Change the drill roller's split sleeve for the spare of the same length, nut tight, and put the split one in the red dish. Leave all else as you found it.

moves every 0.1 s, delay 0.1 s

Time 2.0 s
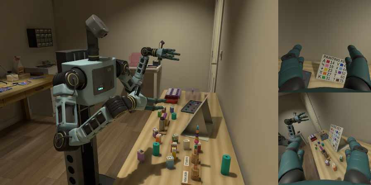C517 R516573471562507578573533439112t519434631i519566631m481566631r481434631e425616450 L566542608588507454458470415112t519566631i519434631m481434631r481566631e490609636

R503505508501501507500t500512500i500488500m500488500r500512500 L501503498501500502500t500488500i500512500m500512500r500488500
R508511517503502516500 L505508497502499504500i500512500m500512500
R515520529505505528500t500511500i500489500m500489500r500511500 L510515495504499507500t500489500i500511500m500511500r500489500
R519527538506507538500t500511499i500490499m500490499r500510499 L514520493505499509500t500489500i500511500m500511500r500489500
R522532544507511544500t500511500i500489500m500489500r500511500e520490492 L517526490507498511500t500489500i500511500m500511500r500489500
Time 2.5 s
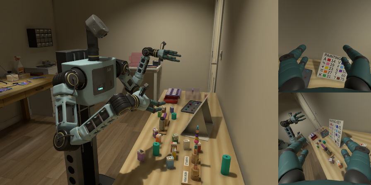C517 R520578478561519577561551439090t519447631i519553632m481553632r481447632e425614448 L568546607588514455460470413090t519553631i519446631m481446631r481554631e489609637

R522533545507514547500t500511500i500489500m500489500r500511500e528490496 L519531487508498514500t500489500i500511500m500511500r500489500
R521533545507518548500t500512500i500489500m500489500r500511500e535490502 L519536485509497516500t500489500i500511500m500511500r500489500
R519531542506521547500t500512500i500489500m500489500r500511500e539489506 L518538484509497517500t500489500i500511500m500511500r500489500
R517525540505525546500t500512500i500489500m500489500r500511500e544487511 L515540483510497517500t500489500i500511500m500511500r500489500
R515518538503528545500t500507500i500488500m500488500r500512500e549485516 L512540482510497518500t500488500i500512500m500512500r500488500
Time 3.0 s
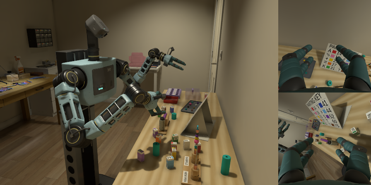C517 R530595499552556565488580441052t519468631i519536631m481536631r481464631e441609448 L578564600583541462471474408053t519533631i519464632m481464632r481536632e491601643

R513510536502531543500t500505500i500494500m500494500r500506500e553481521 L507541481510497518500t500495500i500511500m500511500r500489500
R512504533500533541500t500504500i500495500m500495500r500505500e553477526 L501541479510497519500t500495500i500505500m500505500r500495500
R510502531499535538500t500504499i500495499m500495499r500505499e550475530 L494541479511498519500t500498499i500502499m500502499r500498499
R509504530497537536500t500510497i500485496m500485496r500515496e545471528 L489540479511498519500t500493498i500508498m500508498r500492498
R507509529495539534500t500503499i500495499m500495499r500505499e540463520 L486539481511498520500t500499500i500502500m500502500r500499500
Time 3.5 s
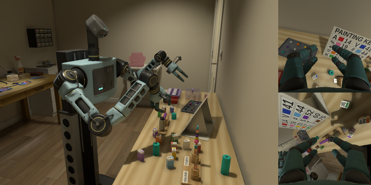C517 R536599513535583543421550466032t519476630i519525631m481525631r481475631e463599459 L578583591568568474481483403034t519524631i519474631m481474631r481526631e496590648

R506513527494541532500t500498501i500501501m500501501r500499501e537455514 L485537482511497520500t500496500i500507499m500507499r500493499
R505516525492543529500e533451513 L486533484511497520500t500502501i500499501m500499501r500501501
R505517523490544526500i500504501m500504501r500496501e531452521 L488530485511498519500r500501500
R504516522488544522500e528453529 L490524488509498518500
R504514521487542519500t500499500e523455535 L492519491508498515500
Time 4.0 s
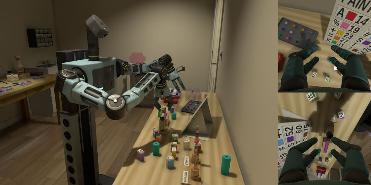C517 R538607524512598515403509523035t519475631i519526631m481526631r481474631e478579468 L573599585546589490489495401032t519524631i519476631m481476631r481524631e506570651

R502511516489534514500e517462532 L493513494506498512500i500499500m500499500
R501507511491526509500e511471527 L494508496504499509500
R500504505495515505500 L496504497
R499501502
hold
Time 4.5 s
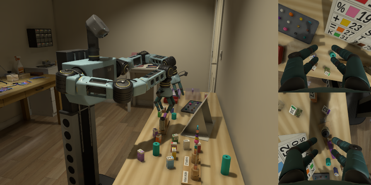C517 R539610529500600500417500555036t519474631i519526631m481526631r481474631e483568477 L571603583534594497491500400033t519525631i519475631m481475631r481525631e510552649

hold
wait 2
L497498499
R498499499
hold
hold
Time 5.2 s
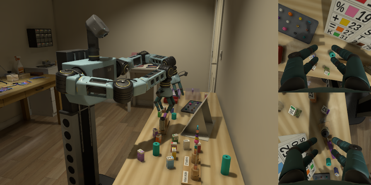C517 R539610529500600500417500556036t519474631i519526631m481526631r481474631e483568478 L571603583534594497491500400033t519525631i519475631m481475631r481525631e510552649

R498499500
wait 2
R499502499500509500500t500501500i500499500m500499500r500501500e500495499 L498499500
R500506497500519500500
R501510495500533500500
R501513493500543500500
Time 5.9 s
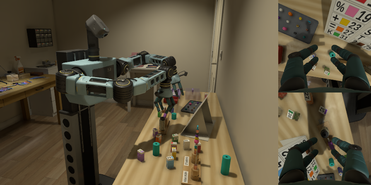C517 R539612528500600500430500571034t519475631i519525631m481525631r481475631e483567477 L570603583534594497491500400033t519525631i519475631m481475631r481525631e510552649

R501515492500551500500
R500517491500554500500
R499516491500553500500
R499515492500550500500
R498512493500540499500
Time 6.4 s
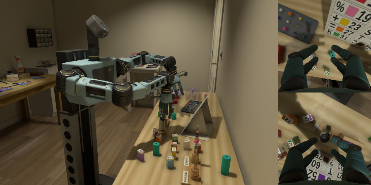C517 R540619525500600500500500600034t519475631i519525631m481525631r481475631e482572475 L570603583534594497491500400033t519525631i519475631m481475631r481525631e510552649

R498509495500529499500
R498505497500517500500
hold
hold
hold
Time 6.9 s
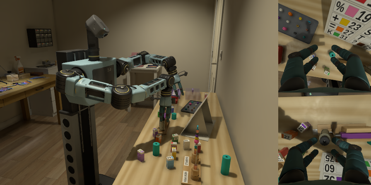C517 R540622524500600500527500596034t519475631i519525631m481525631r481475631e481574475 L570603583534594497491500400033t519525631i519475631m481475631r481525631e510552649

hold
R499499499t500512500i500488500m500488500r500512500
R499498499501499499500
Rt500512500i500488500m500488500r500512500
Rt500506497i500489496m500491496r500509496
R499500500500499500500t500515492i500475487m500480489r500520489
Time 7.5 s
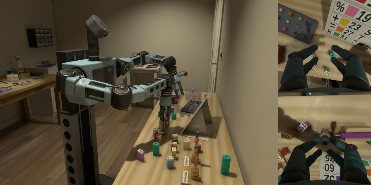C517 R540622523500600501527499596019t519483632i519519633m481512631r481488631e481574474 L570603583534594497491500400033t519525631i519475631m481475631r481525631e510552649

R499500500t500522487i500464478m500472481r500528481
R499499500500495500500t500523488i500465478
R499499501500491500500t500525488i500463478m500477485r500523485
R499499502500485500500
R499499503500480500500
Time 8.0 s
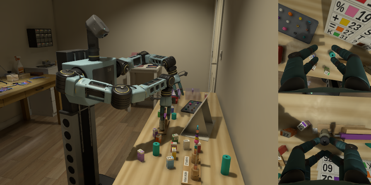C517 R540622524500600500517500599017t519484630i519517631m481505626r481495626e481574474 L570603583534594497491500400033t519525631i519475631m481475631r481525631e510552649

R498499504500473500500
R498499505500467499500
R497499506500460499500
R496499507499453499500
R494499508499445500500
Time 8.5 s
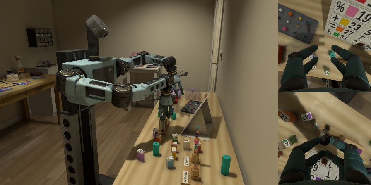C517 R540622526500600500465500594017t519484630i519517631m481505626r481495626e482572475 L570603583534594497491500400033t519525631i519475631m481475631r481525631e510552649

R493499508499438500500
R491499507500434500500
R489499505500432500500
R488499503500432500500
R488499501500432500500
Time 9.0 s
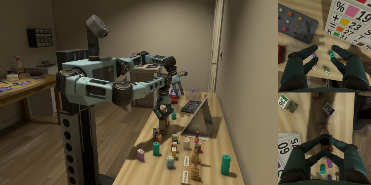C517 R536622529500600500403500522017t519484630i519517631m481505626r481495626e482570475 L570603583534594497491500400033t519525631i519475631m481475631r481525631e510552649

R488499498500432500500
R488499496500432500500
R489499494500432500500
R490499493500432500500
R492499491500432500500t500524489i500463477
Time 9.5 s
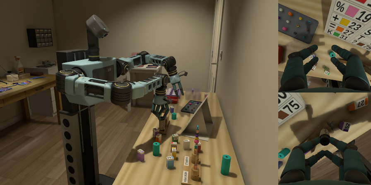C517 R532622528500600500432500427017t519484630i519517631m481505626r481495626e481568470 L570603583534594497491500400033t519525631i519475631m481475631r481525631e510552649

R494499490500432499500
R496499489500432499500e498500492
R498499489500432500500
R500499489500432500500
R502499489500432500500
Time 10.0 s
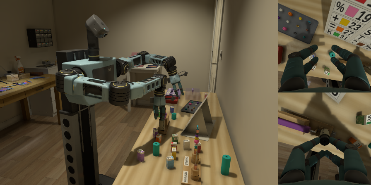C517 R531622523500600500528500404017t519484630i519517631m481505626r481495626e480567466 L570603583534594497491500400033t519525631i519475631m481475631r481525631e510552649

R504499490500432499500
R506499492500432499500
R508499494500432499500
R509499495499432500500
R509499498499432500500
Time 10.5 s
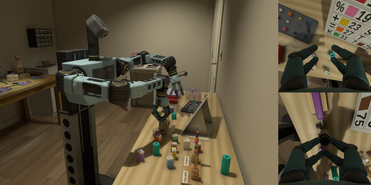C517 R534622520500600500594500466017t519484630i519517631m481505626r481495626e480566465 L570603583534594497491500400033t519525631i519475631m481475631r481525631e510552649

R509499500500433500500
R508499501500441499500
R506499502500452499500
R503499501500470499500
hold
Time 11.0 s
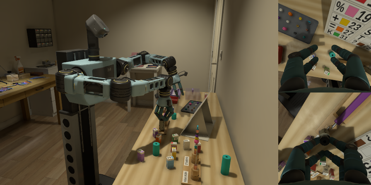C517 R538622521500600500584500555017t519484630i519517631m481505626r481495626e481564469 L570603583534594497491500400033t519525631i519475631m481475631r481525631e510552649

R499499500500496500500
hold
Ri501462476
Rt500518492i501470484m500482490r500518490
Rt500506498i500489496m500494497r500506497
R498499499500502500500t500499500i500501500m500501500r500499500
R497499499500511500500t500497500i500503500m500503500r500497500
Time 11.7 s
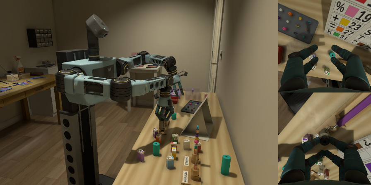C517 R538622521500600500582500557019t519483630i519518631m481506627r481494627e481564469 L570603583534594497491500400033t519525631i519475631m481475631r481525631e510552649

R495499498500524500500t500495500i500505500m500504500r500496500
R492499497500542500500t500493500i500506499m500511502r500489502
R489500497500558500500i500504499m500513503r500487503
R488500499501567500500t500498500i500502500m500512503r500488503e497506492
R488500501501570500500m500508502r500492502e497506493
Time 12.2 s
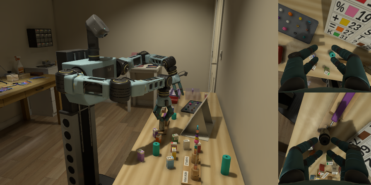C517 R536622520500600500600500506033t519475631i519524631m481517629r481483629e480564466 L570603583534594497491500400033t519525631i519475631m481475631r481525631e510552649

R488499503500571500500e499507498
R489499505500571500500m500503501r500497501
R490499508500571500500
R493500509501571500500
R495500511501571500500
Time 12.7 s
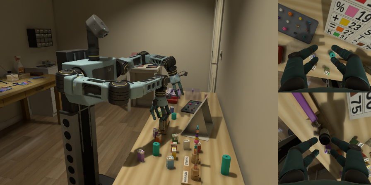C517 R531621522501600500552499415033t519476631i519524631m481523631r481477631e480567465 L570603583534594497491500400033t519525631i519475631m481475631r481525631e510552649

R497500511501572500500
R499499511500572500500
R502499510500572500500
R504499509500571500500
R506499508501571500500
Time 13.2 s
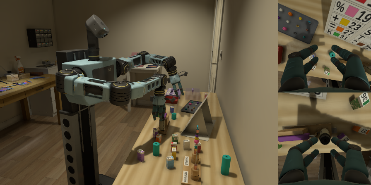C517 R532622527500600500448500415033t519476631i519524631m481524631r481476631e481568470 L570603583534594497491500400033t519525631i519475631m481475631r481525631e510552649

R508499506501571500500
R509499504501571500500
R510500501500571500500e502506513
R510500499500571500500
R509500497500571500500
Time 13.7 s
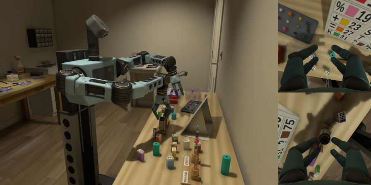C517 R536622529500600500400500506033t519476631i519524631m481524631r481476631e482570475 L570603583534594497491500400033t519525631i519475631m481475631r481525631e510552649

R508499494500571500500
R507499492500571500500
R505499491500571500500
R503500490500572500500
R501500489500570500500
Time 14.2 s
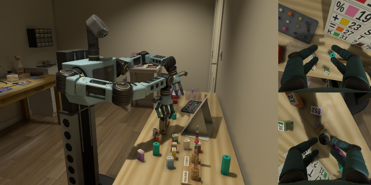C517 R540621526500600500460500591033t519476631i519524631m481524631r481476631e482571476 L570603583534594497491500400033t519525631i519475631m481475631r481525631e510552649

R499499490500561500500
R498499492500549500500
R498500494500530500500
hold
R498499499500504499500
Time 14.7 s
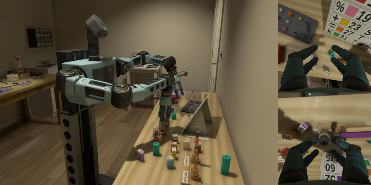C517 R540622523500600500534500594033t519476631i519524631m481524631r481476631e481573474 L570603583534594497491500400033t519525631i519475631m481475631r481525631e510552649

hold
hold
hold
Rt500505500i500494500m500494500r500506500
R499500499500498501500t500511500i500488500m500488500r500512500
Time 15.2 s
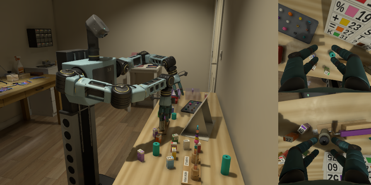C517 R540622523501600500536500593030t519477631i519523631m481523631r481477631e481573473 L570603583534594497491500400033t519525631i519475631m481475631r481525631e510552649

R499500500500493501500t500511501i500488500m500488500r500512500
R500499502500485500500t500501500i500497499m500498499r500502499
R500499504500473499500t500507497i500486494m500490495r500510495
R499500506500460499500t499515492i500475487m500480489r500520489
R498500508500448500500t499519490i500470483m500475485r500525485
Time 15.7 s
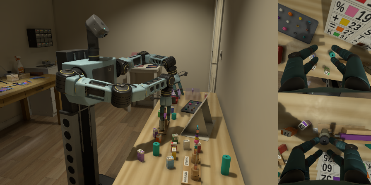C517 R540622524500600500507500600018t519482631i519517631m481507627r481493627e482572474 L570603583534594497491500400033t519525631i519475631m481475631r481525631e510552649

R496499509500439500500i500471484m500483489r500517489e502498507
R495499509500434500500t500521491i500469483m500481489r500519489
R493499509500432500500m500482490r500518490
R491499507500432500500
R489499506500432500500
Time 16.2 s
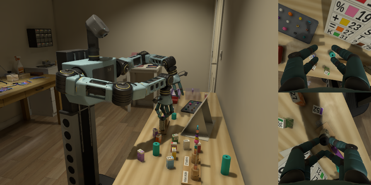C517 R538622528500600500421500561017t518483630i519516631m481505627r481495627e482570476 L570603583534594497491500400033t519525631i519475631m481475631r481525631e510552649

R488499503500432499500
R488499501500432499500
R488499499500432500500
R488499497500432500500
R489499495500431500500
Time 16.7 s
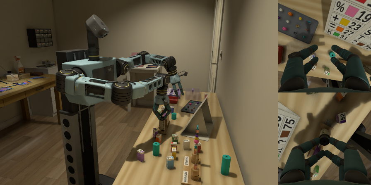C517 R534621529500600500407500462017t518483630i519516631m481505627r481495627e482569472 L570603583534594497491500400033t519525631i519475631m481475631r481525631e510552649

R490499492500431500500
R492499491500432500500
R493499490500432500500e497500490
R496499489500432500500
R498500489500432500500
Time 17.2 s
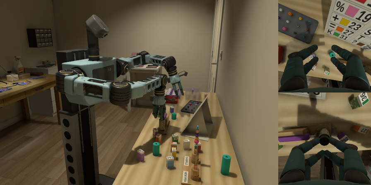C517 R531621525500600500486500401017t518483630i519516631m481505627r481495627e480568467 L570603583534594497491500400033t519525631i519475631m481475631r481525631e510552649

R500499489500432500500
R502499489500431500500
R505499490500431499500
R506499492500432499500
R508499494500432499500
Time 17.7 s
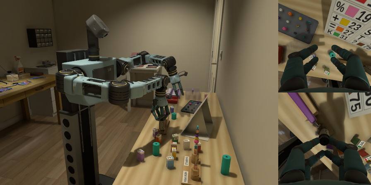C517 R532621521500600500572500431017t518483630i519516631m481505627r481495627e480566465 L570603583534594497491500400033t519525631i519475631m481475631r481525631e510552649

R508499496500432500500
R509499498500431500500
R509499500500433500500
R508499501500441499500
R506499502500452499500
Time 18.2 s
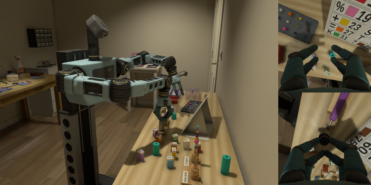C517 R537622520499600500596500526017t518483630i519516631m481505627r481495627e481564467 L570603583534594497491500400033t519525631i519475631m481475631r481525631e510552649

R503499501500470499500i499469483
Ri499469483
Ri499469483
R498499500500499500500i499469483
Ri499469483
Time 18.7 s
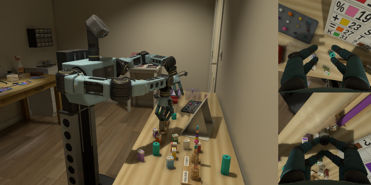C517 R538621521500600500582500558017t518483630i519516631m481505627r481495627e481564469 L570603583534594497491500400033t519525631i519475631m481475631r481525631e510552649

Ri498469483
Rt500516494i499475488m500486492r500514492
Rt500505498i500491497m500495498r500505498
R498499499500502500500t500499500i500501500m500501500r500499500
R497499498500511500500t500497500i500503500m500503500r500497500
R495499497500524500500t500495500i500505500m500505500r500495500
R492499497500542500500t500493500i500505500m500512502r500488502
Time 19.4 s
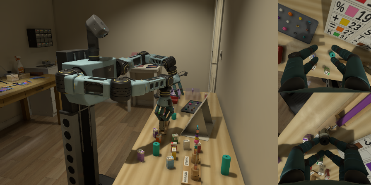C517 R538621521500600500586500552023t518480630i519519631m481508627r481492627e481564468 L570603583534594497491500400033t519525631i519475631m481475631r481525631e510552649

R490499497500558500500t500495501m500513503r500487503
R488500499500567500500t500499501m500511503r500489503e497506493
R488500501500570500500m500507502r500493502
R488500503500571500500m500504501r500496501
R489499506501571500500m500503501r500497501
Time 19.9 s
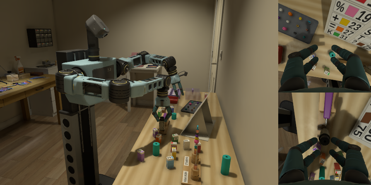C517 R534621520500600500597500474032t518476631i519524631m481521630r481479630e480565465 L570603583534594497491500400033t519525631i519475631m481475631r481525631e510552649

R490499508501571500500
R493499509500572500500
R495499510500572501500
R497500511500571500500
R500500511500571500500
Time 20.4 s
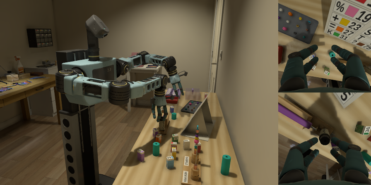C517 R531621524500600500511500401031t518476631i519524631m481524631r481476631e480567467 L570603583534594497491500400033t519525631i519475631m481475631r481525631e510552649

R502499510500571500500e503508513
R504499509501571500500e503508513
R505500508500571500500
R507499506500571500500
R509499504500572500500
